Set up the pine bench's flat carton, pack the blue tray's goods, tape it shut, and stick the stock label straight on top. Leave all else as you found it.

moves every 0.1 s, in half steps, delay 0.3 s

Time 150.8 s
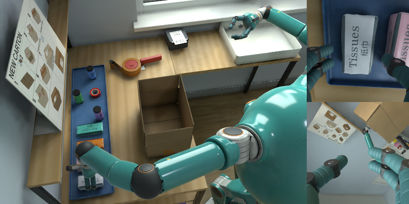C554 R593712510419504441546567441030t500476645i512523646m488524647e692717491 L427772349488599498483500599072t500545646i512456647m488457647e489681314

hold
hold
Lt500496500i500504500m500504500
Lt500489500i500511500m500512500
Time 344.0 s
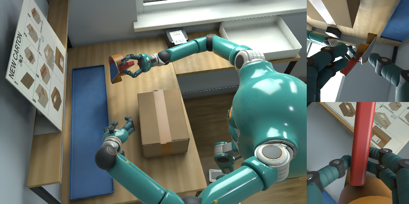C554 R462723461424470443483424563016t500484645i512519647m488515646e573739528 L464716383508552585403522496031t500525646i512477647m488477647e522707298

R516546538534486513500
R518544543533484510500
R519542546534484506500
R520538548535484504500i500475489m500486495
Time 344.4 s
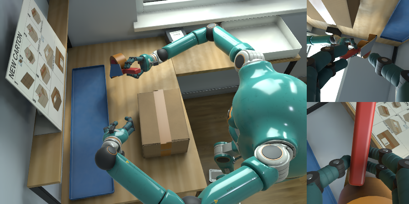C554 R464733467432476431487411544016t500484645i512519647m488515645e573730531 L464716383508552585403522496031t500525646i512477647m488477647e522707298

R522536551534484502500
R523534553535482500500
R524534554536482498500
R524534554536484498500
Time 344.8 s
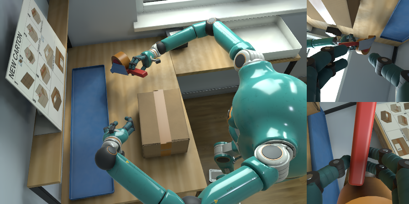C554 R469743476442492419487403519016t500483645i512519646m488515645e573722532 L464716383508552585403522496031t500525646i512477647m488477647e522707298

R524534556534484497500
R523534553534484497500
R518540549533484499500
R502552529524488500500
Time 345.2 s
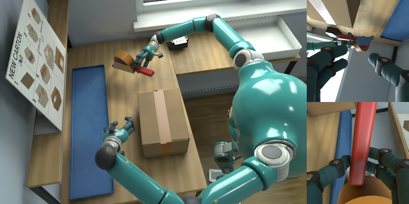C554 R475753489454517413484402489016t500483645i512519646m488515646e571716532 L464716383508552585403522496031t500525646i512477647m488477647e522707298

R487564510515492500500
R481558503513492499500
R485542504517488496500
R494520513523484493500
